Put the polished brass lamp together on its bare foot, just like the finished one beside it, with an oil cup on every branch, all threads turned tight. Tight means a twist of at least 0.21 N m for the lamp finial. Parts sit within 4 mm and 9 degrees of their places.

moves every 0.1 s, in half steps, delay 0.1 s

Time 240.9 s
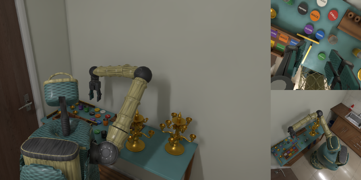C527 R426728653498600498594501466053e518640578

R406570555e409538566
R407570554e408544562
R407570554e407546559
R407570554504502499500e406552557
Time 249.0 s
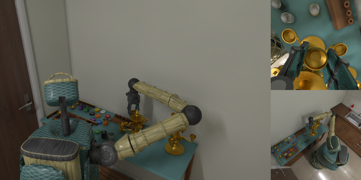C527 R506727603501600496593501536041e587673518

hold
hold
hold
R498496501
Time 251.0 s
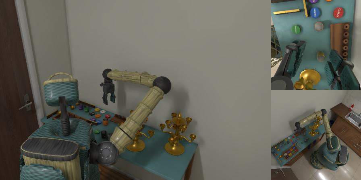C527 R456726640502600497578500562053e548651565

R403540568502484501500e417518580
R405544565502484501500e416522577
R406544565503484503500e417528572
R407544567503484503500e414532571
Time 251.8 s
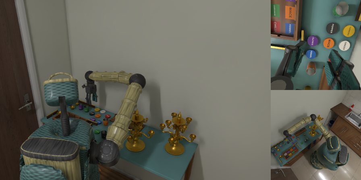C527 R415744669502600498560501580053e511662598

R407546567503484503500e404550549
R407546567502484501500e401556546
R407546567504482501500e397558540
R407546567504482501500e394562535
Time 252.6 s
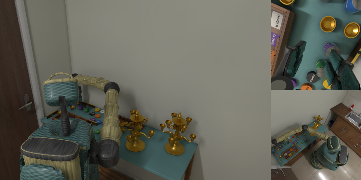C527 R376763697500600498539502592053e465687616

R456520534
R475514520502496501500
R490506509
hold
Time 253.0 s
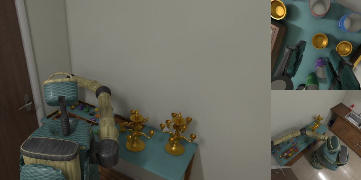C527 R368767703500600499534501594053e449697616

hold
hold
hold
R501500502
R501500502
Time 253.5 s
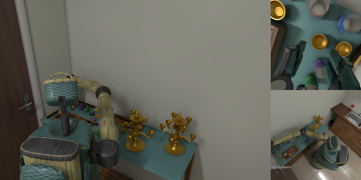C527 R368767703500600500534500594053e449697616

R502500501
hold
hold
hold
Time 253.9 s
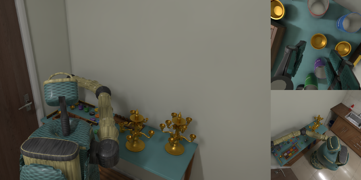C527 R368767704500600500534500594053e449697617

R491512505
R479526508
R474546510
R480558510
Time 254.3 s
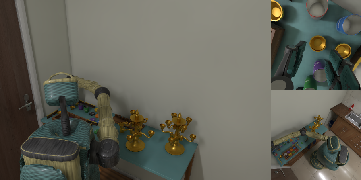C527 R366770705500600499534501594053e446700616

R491562505
R494552502e497534503
R498534499
R498518501
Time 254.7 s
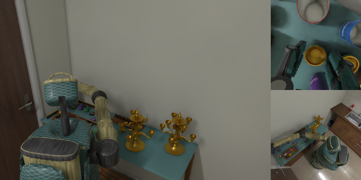C527 R363782706500600499534501594053e441708617

R500506500
R500502500502500499460
R500500500502500499460
R500500500500500500460
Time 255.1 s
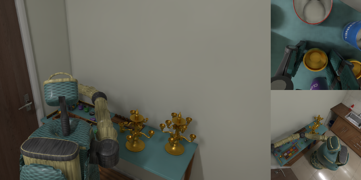C527 R363784706500600500534500594049e441709617

R500500500500500500490
R500498500500500500490
R500494500500500500490
R500488500
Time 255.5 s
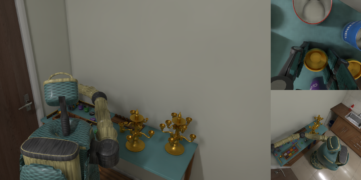C527 R363784706500600500534500594040e441709617

R499480498
R501470498
R502454499
R502438499
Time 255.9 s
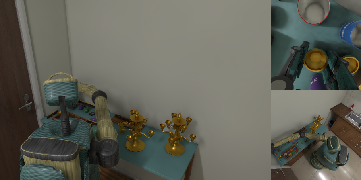C527 R363780706500600500534500594040e441707617

R504422493500498500500e513462496
R514416483500496500500e532448497
R539428462498494501500e573432500
R562448440498490501500e610424497
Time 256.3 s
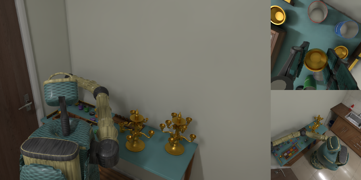C527 R365763704500600501533499595040e445698616

R576462424498488501500e629426491
R584468415498488499500e629434485
R585470413498486499500e624442481
R585470413496486499500e617448474
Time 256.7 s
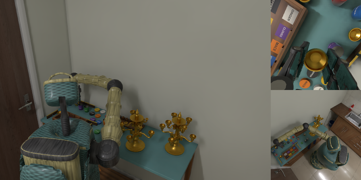C527 R381756687501600502524498597040e471681614

R585470413496486499500e612452469
R587470412498486499500e608458464
R587470412498486499500e607462458
R585470413496486499500e602466456
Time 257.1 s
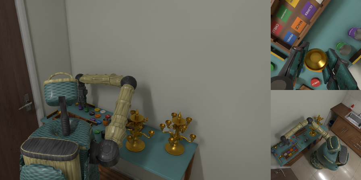C527 R397750671501600501515499599040e496670607

R585470413497486497500e599470452
R583470413497486497500e596474449
R585472413498486499500e594478443
R585470413498486499500e595480439
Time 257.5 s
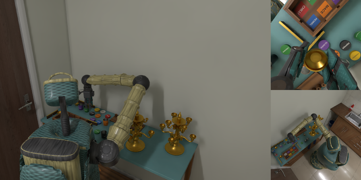C527 R415744652501600501505499600040e517663596

R585470413498486499500e592486438
R583470413497486497500e591490434
R583472413497486497500e589494428
R585472413498486499500e590498424
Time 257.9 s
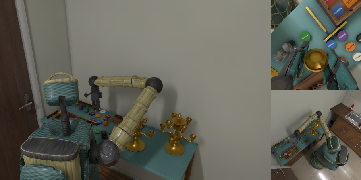C527 R435737631502600501493499600040e538660582

R585470413498486499500e589502420
R585470413497486497500e586508416
R583470413497488497500e583514413
R585470415498488499500e581518407
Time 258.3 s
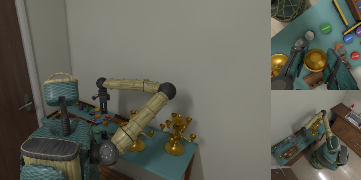C527 R453731612503600501483499599040e557660565

R585470415498486499500e578524404
R583470413499486498500e575532401
R583472413499486496500e571540400
R582472416497486497500e565544402
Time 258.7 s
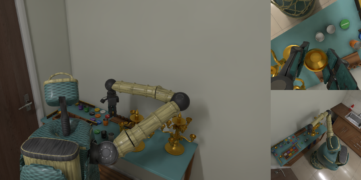C527 R470724593503600502473498596040e575666543

R572476425497488497500e555544411
R559480439498490499500e541540427
R540486459498494499500e527530450
R526490474498496499500
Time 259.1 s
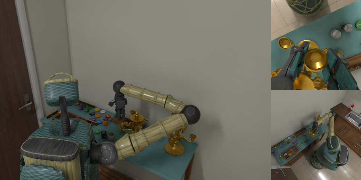C527 R485719578503600502465499594040e587675524

R511496486
hold
hold
hold
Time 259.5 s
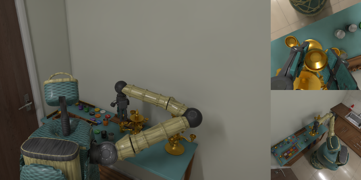C527 R487719576504600501464500593040e589678519

hold
hold
R498498501
R496498501
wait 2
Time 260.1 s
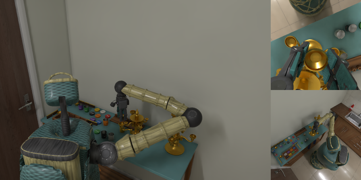C527 R487719576504600501464500593040e589678520

hold
R513502502
R527504507
R533512507
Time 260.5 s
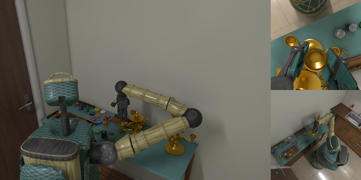C527 R488719576504600501464500593040e590678519

R529522506
R516526504
R505526503
R500522500
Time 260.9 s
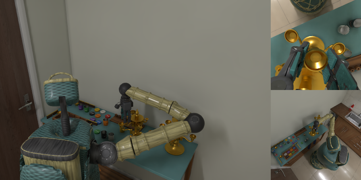C527 R494724578503600501464500593040e593684515

R502518499
R502510499
hold
hold
